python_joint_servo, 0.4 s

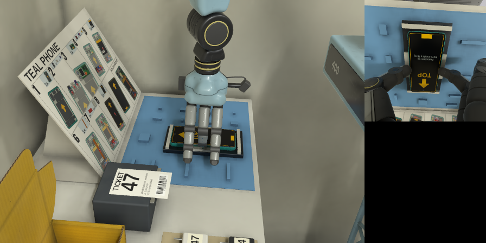R joints 29 43 -4 139 -49 -3 -67, 399 -217 37, 0 -1 -100, 11 99 -1, 61, tips 0 -44 168, 30 119 162, 0 40 170, -30 124 157. Torso joints 584. Camera 475 609 618, -2 -83 -55, -100 1 2
arm.servo_j([0.503, 0.756, -0.065, 2.419, -0.849, -0.052, -1.164])
arm.gripper.move(0.061)
arm.move_thumb(0.000, -0.044, 0.168)
arm.move_index(0.030, 0.119, 0.162)
arm.move_middle(0.000, 0.040, 0.170)
arm.move_ring(-0.030, 0.124, 0.157)
torso.move(0.584)

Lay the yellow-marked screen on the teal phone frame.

arm.servo_j([0.506, 0.745, -0.057, 2.422, -0.850, -0.041, -1.162])
arm.gripper.move(0.062)
arm.move_thumb(0.000, -0.043, 0.168)
arm.move_index(0.030, 0.124, 0.158)
arm.move_middle(0.000, 0.042, 0.170)
